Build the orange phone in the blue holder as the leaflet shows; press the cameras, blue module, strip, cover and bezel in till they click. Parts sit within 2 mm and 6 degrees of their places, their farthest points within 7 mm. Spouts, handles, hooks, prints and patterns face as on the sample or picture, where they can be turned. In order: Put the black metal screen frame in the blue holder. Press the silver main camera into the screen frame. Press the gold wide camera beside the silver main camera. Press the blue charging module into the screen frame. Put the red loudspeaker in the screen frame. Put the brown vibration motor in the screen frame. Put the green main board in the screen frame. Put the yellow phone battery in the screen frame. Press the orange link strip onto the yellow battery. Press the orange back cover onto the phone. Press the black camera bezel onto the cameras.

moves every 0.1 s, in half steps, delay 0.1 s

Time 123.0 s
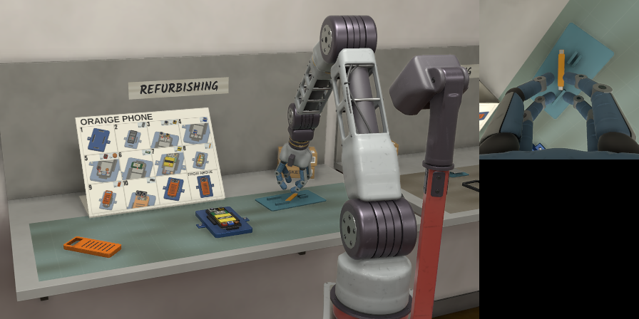C517 R539651686493594535590521461013t518486647i518514646m482514646r482486647e559532593

hold
hold
R497506508488500499500
R495512514474500495500
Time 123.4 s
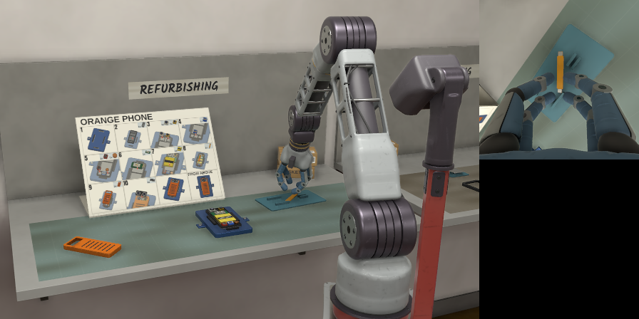C517 R540652686493594535590521461013t518486647i518514646m482514646r482486647e559532593

R494516516467500493500
R495514514465500492500
R497518512465502492500
R497522510468502495500
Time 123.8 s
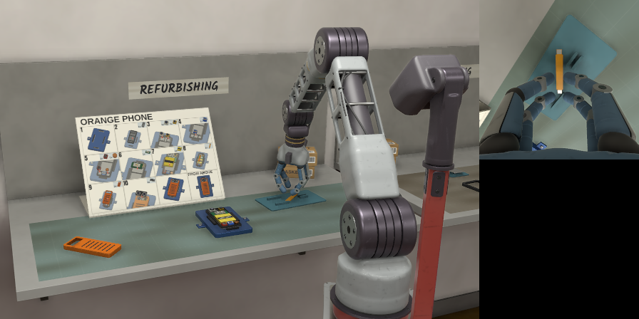C517 R539655688498599512590507457013t518486647i518514646m482514646r482486647e557539602

R499526508480500496500
R499530506
R500522502
R500514500
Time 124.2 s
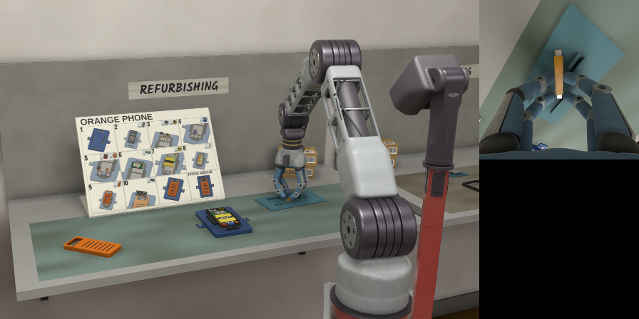C517 R539661689500600500590500457013t518486647i518514646m482514646r482486647e555547611

R500504500
hold
Rt500502500i500499500m500499500r500502500
Rt500505500i500495500m500496500r500505500
Rt500505500
Rt500505500i500495500m500496500r500506500
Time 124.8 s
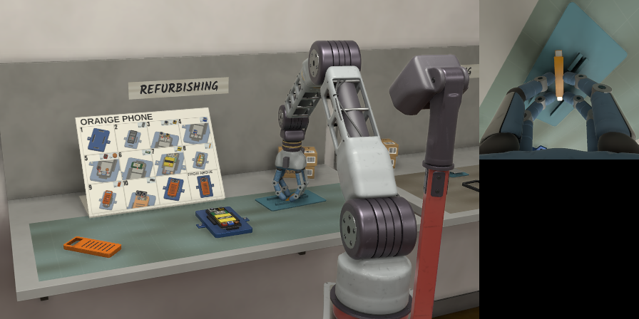C517 R538661690500600500590500457009t518488647i518513647m482513646r482486647e555548611

Rt500505500i500495500m500496501r500506500
Rt500506499i500494499m500495500r500507499
Rm500494500r500502499
Ri500494498m500494498r500507497
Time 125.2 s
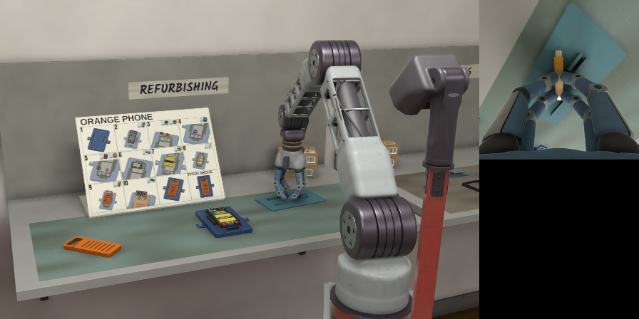C517 R538661690500600500590500456000t518493647i518509647m482510647r482490648e555547611

Rt500506497i500490495m500491495r500511495
Rt500508496i500489495m500490495r500513495
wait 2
R500498498
R500488498
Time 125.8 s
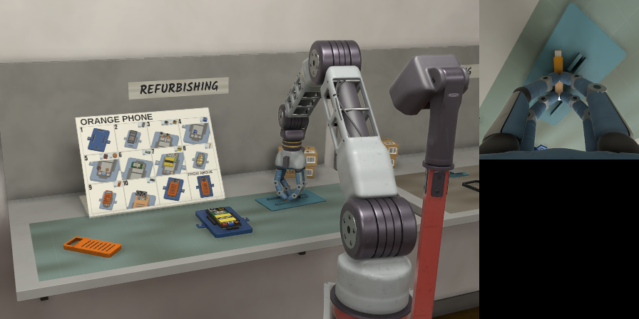C517 R539661690500600500590500456000t518494647i518508647m482508647r482491647e555547611

R495472493506498501500
R489460487512494503500
R477454470523488506500
R462456454533482507500
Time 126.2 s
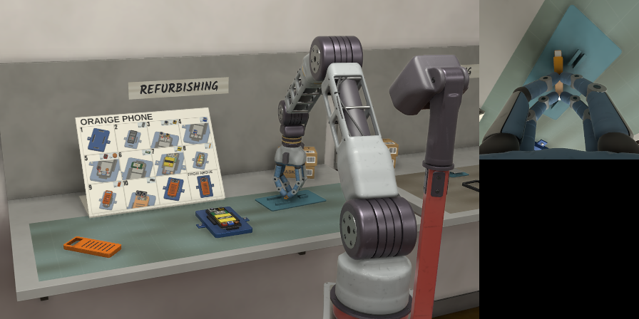C517 R537656688499600504591502458000t518494647i518508647m482508647r482492647e555544607

R446458434537476508500
R437468423536470506500
R432474419526466503500
R428482418514464499500
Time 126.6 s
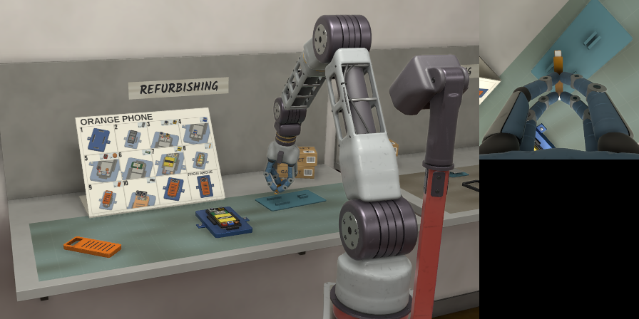C517 R527648677492596527596515476000t518494647i518508647m482508647r482492647e555530588

R428490418504464496500
R428496418501464494500
R426502420497462494500
R426506420491462491500
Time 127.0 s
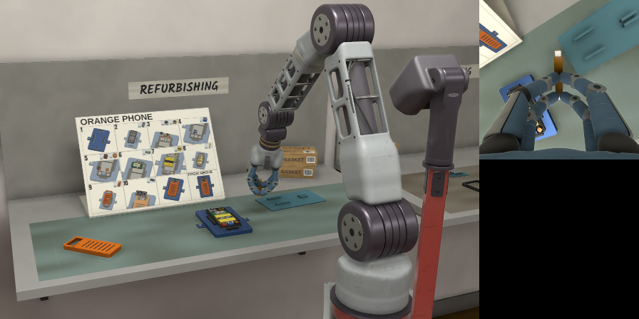C517 R513645660486594531599514502000t518494647i518508647m482508647r482492647e553525576

R429512423481462484500
R431518429474462479500
R442524442470468479500
R454528455472476481500
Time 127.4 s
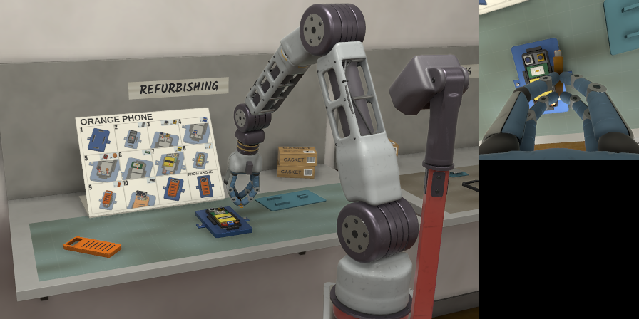C517 R498648644490598517596506528000t518494647i518508647m482508647r482492647e546525573

R471530471479484486500
R483530484487492491500
R493518493494496495500
hold
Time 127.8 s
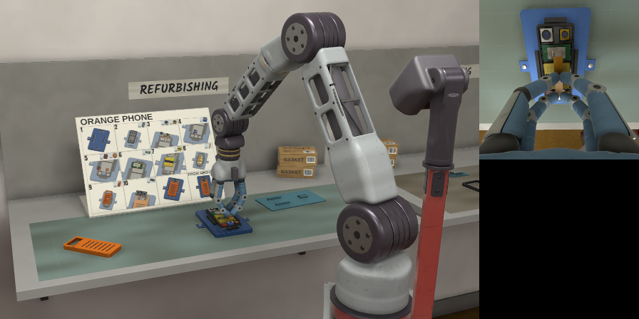C517 R491653636499600501592500539000t518494647i518508647m482508647r482492647e538530579

hold
hold
R500502500498502500500
R500504502496502498500
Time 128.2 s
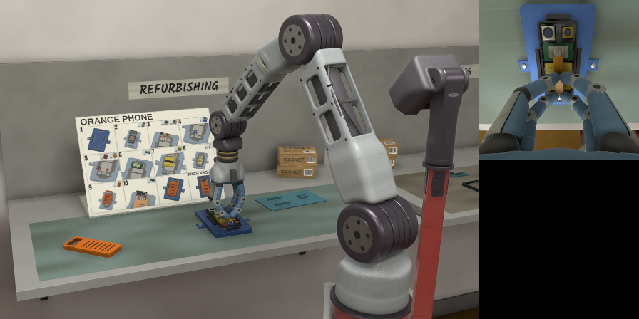C517 R491654636500600500592500540000t518494647i518508647m482508647r482492647e537531579

R500506502
R500506500
R500506498
R500506500
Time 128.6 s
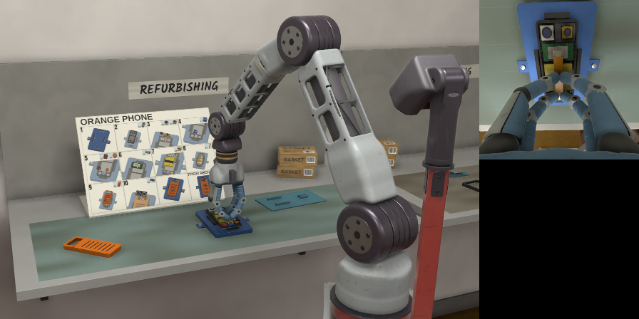C517 R491655636501600499592499539000t518494647i518508647m482508647r482492647e536532581

R500506500
R500508500
R500510500
R500512500
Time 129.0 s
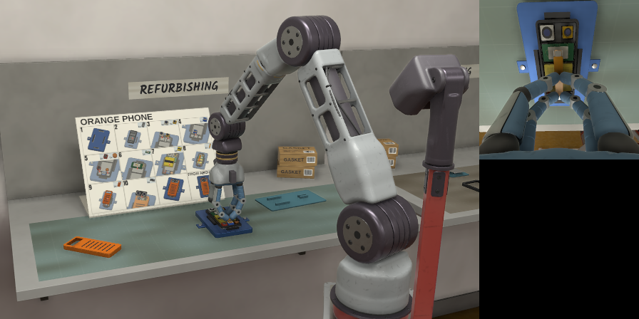C517 R491656636501600499592500539000t518494647i518508647m482508647r482492647e536532581

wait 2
R500506500t500507497
R500500500t500503498i500493496m500493496r500508496
R500498500t500497499i500500498m500500498r500500498
R500496500t500492500i500505500m500505499r500495499
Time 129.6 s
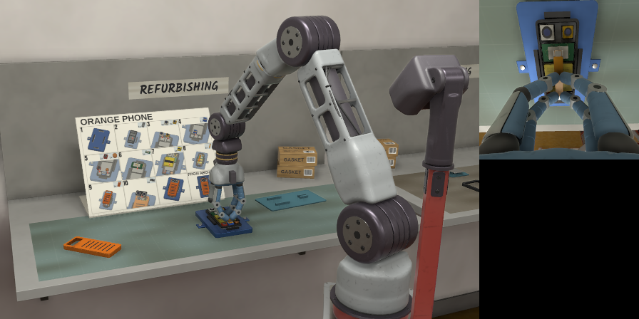C517 R491656636501600499592500539000t518494646i518508647m482508647r482492647e536532581

R500492500i500506501m500506501r500494500
R498484500t500497501i500503501m500503501r500497501
R491474493506496505500t500497500i500503500m500503500r500496500
R477466486513492511500t500494500i500506500m500506500r500494500
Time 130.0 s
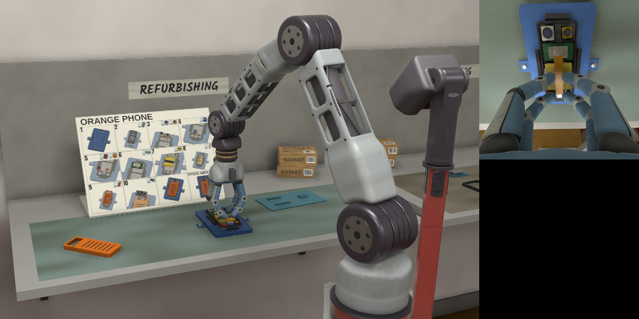C517 R491654636501600499592500539010t518487647i518513647m482513647r482487647e536531580

R462466476520486516500t500491500i500509500m500509500r500491500
R447472471524482521500t500490500i500511500m500511500r500489500
R433478463524476522500t500489500i500511500m500511500r500489500
R424480460522474520500t500489500i500512500m500512500r500489500
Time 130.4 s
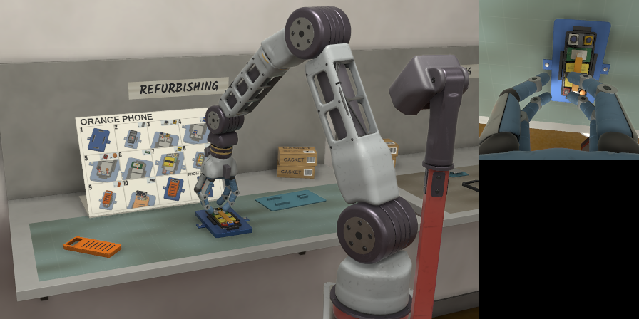C517 R481647631488598513587504549030t518477647i518523647m482523647r482477646e540527571

R412484455519472516500t500491500i500510500m500510500r500491500
R402488450515468514500r500494500
R397492447509468507500
R397494447506468503500m500501500
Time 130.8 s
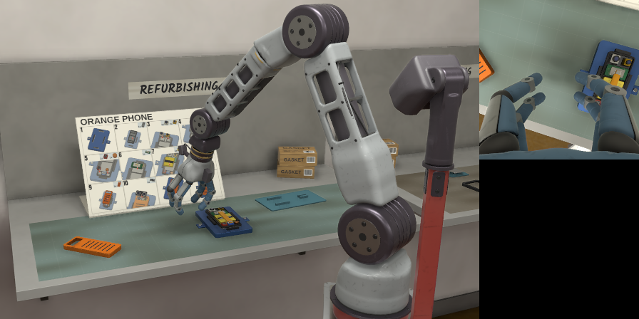C517 R463644622474594521574506567051t518466647i518533647m482534647r482467647e538525564

R395498449504470500500
R395498449504470502500
R395504447504470502500
R397506447504472500500
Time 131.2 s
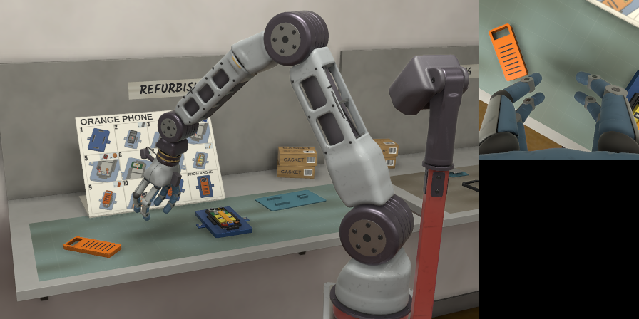C517 R441643611469594518558503582052t518466647i518534647m482534647r482466647e528529563

R397512449504474500500
R400514452504474500500
R412520457504478502500
R427522465504482504500
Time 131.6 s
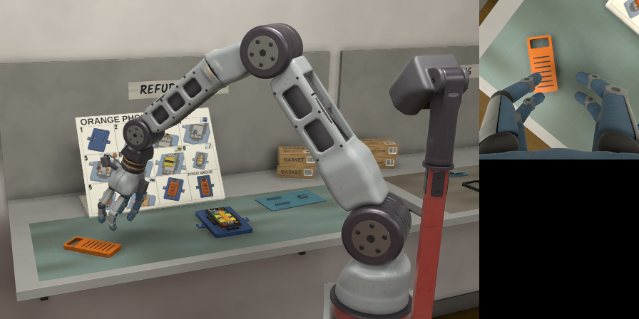C517 R420646601467593515541500591052t518466647i518534647m482534647r482466647e515535561

R450524475502488504500
R471524485502492504500
R487518493
hold
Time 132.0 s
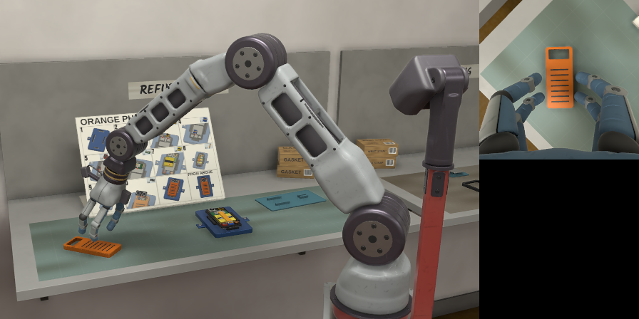C517 R410651596464592513534500594052t518466647i518534647m482534647r482466647e508540561

hold
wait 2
R493506505495500487500
R487512509490500475500
R483516510488500463500
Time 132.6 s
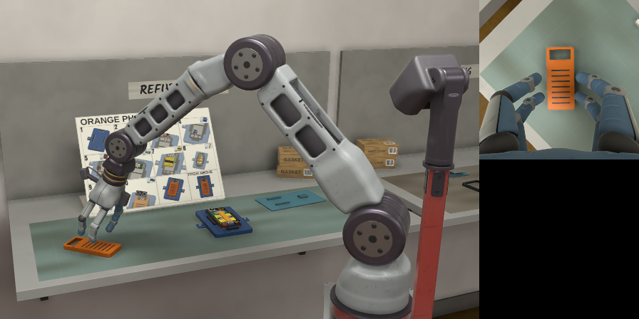C517 R410651596466593512534500594052t518466647i518534647m482534647r482466647e506542561

R485514507486500458500
R487518507486500460500
R491520505487500469500
R494526503
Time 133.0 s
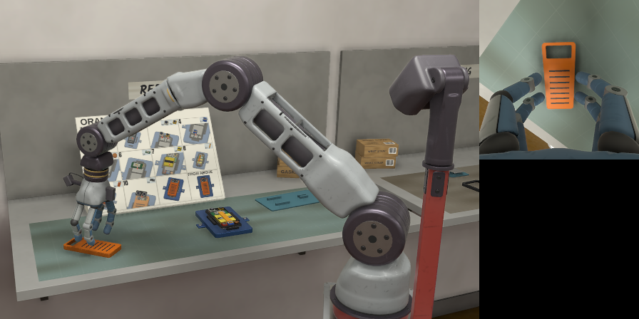C517 R408655598492600503534500594052t518466647i518534647m482534647r482466647e494555566

R496530502497500494500
R498522500
R500514500t500502500i500498500m500498500r500502500
R500504500t500505500i500495500m500495500r500505500
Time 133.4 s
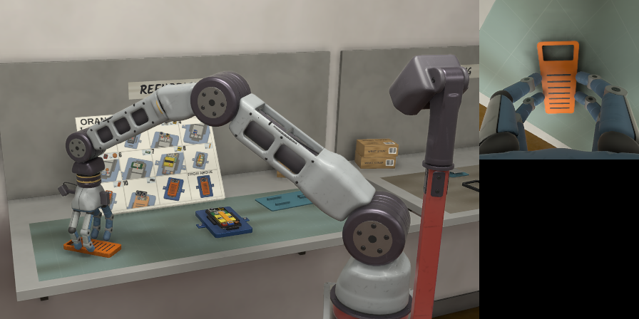C517 R407660598500600500534500594052t518466647i518534647m482534647r482466647e489562568

Rt500502500i500499500m500499500
Rt500499500r500505500
Rt500499500r500505500
Rr500505500
hold
Rr500506500
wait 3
Rr500506499
hold
hold
Rm500499500
hold
Rt500503499i500496499m500496499r500505499
Rt500508498i500489498m500489498r500512497
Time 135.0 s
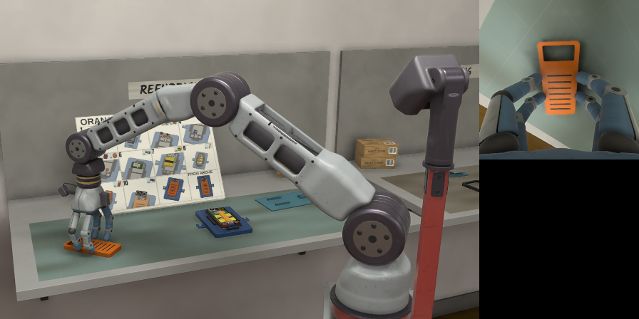C517 R407660598500600499534501594052t518466647i518534647m482534647r482469647e489562568

Rt500512497i500483496m500483496r500518495
Rt500511498i500482496m500482496r500520495
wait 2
R500498500
R502488500502502500500
R508470503504502504500
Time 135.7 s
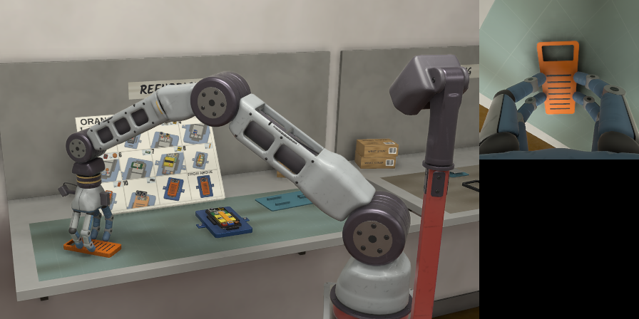C517 R407660598500600499534501594042t518472646i518530646m482531646r482470647e489562568

R519454510505504513500
R544446522508510523500
R567448533513516533500
R588454543515520536500
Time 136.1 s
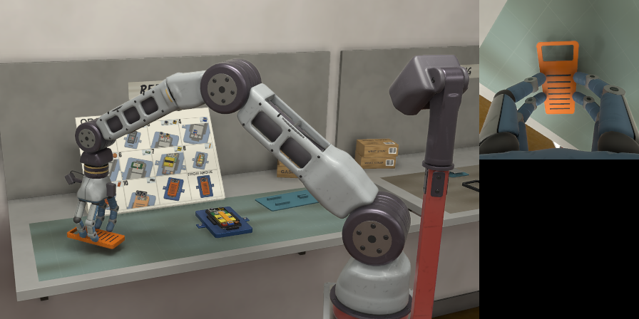C517 R411652600492600503537500593042t518472646i518530646m482530646r482470647e497552566

R600464548513524533500
R605474553510526525500
R605482555504528517500
R603488557501528506500
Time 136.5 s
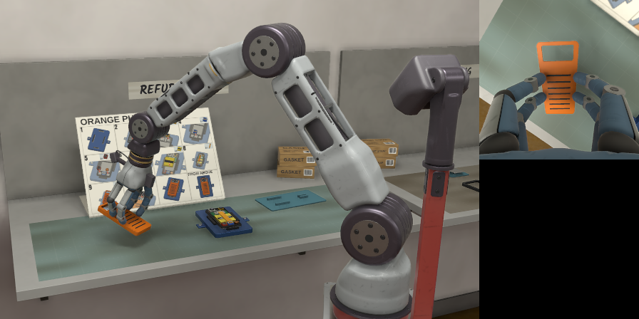C517 R430644610470594515552503586042t518472646i518530646m482530646r482470647e519534564

R603492557498528502500
R603496555496530500500
R605500557494532497500
R603504557493530493500
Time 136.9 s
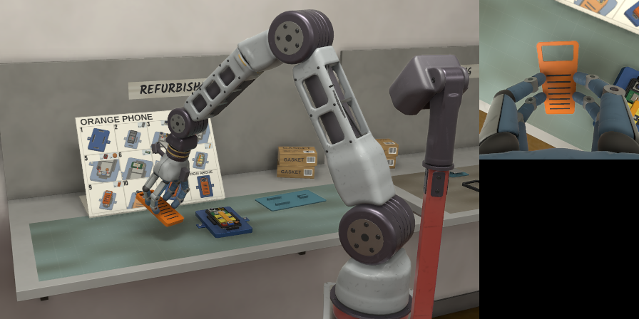C517 R451642622470593520568506573042t518472646i518530646m482530646r482470647e532528565

R603510557487530489500
R601514556482532482500
R595520556476532478500
R581528550474528475500
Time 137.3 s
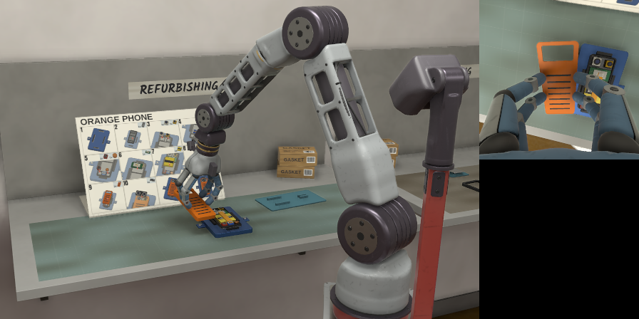C517 R473644633481597517583506556042t518472646i518530646m482530646r482470647e538526570

R566534541474524477500
R544536526480516482500
R525532515489508489500
R510520505496504496500
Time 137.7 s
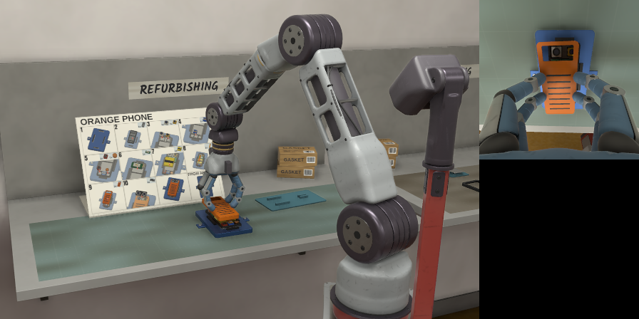C517 R487650642498600502592501540042t518472646i518530646m482530646r482470647e536532581

hold
R500500500500500500500
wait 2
R500502500
R500504500
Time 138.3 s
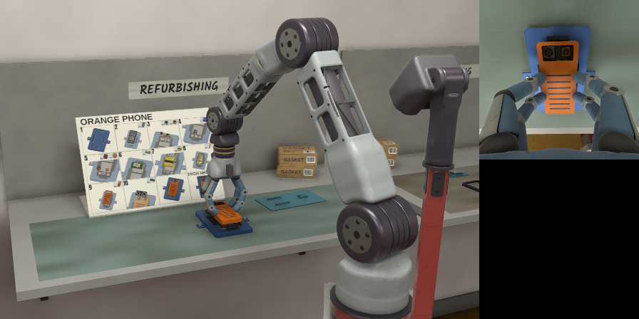C517 R488653642500600500592500539042t518472646i518530646m482530646r482470647e535533583

R500506500
hold
R500506500
R500506500
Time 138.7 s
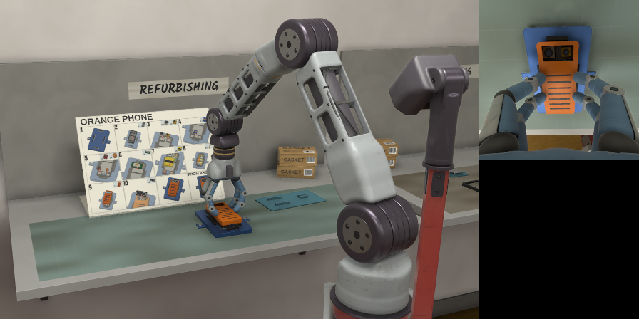C517 R488654642500600500592500539042t518472646i518530646m482530646r482470647e535533583

R500506500
R500506500
R500506500
R500508500
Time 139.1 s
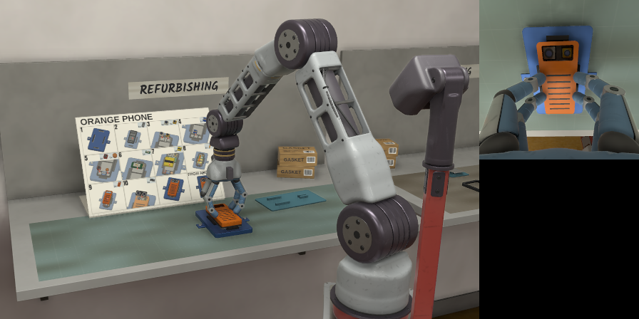C517 R488655642500600500592500539042t518472646i518530646m482530646r482470647e535534584

R500510500
R500512500
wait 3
R500516500
R500520500t500514496i500476493m500476493r500528491
R500524500t500518494i500472491m500472491r500532489
R500526500i500471490r500532488
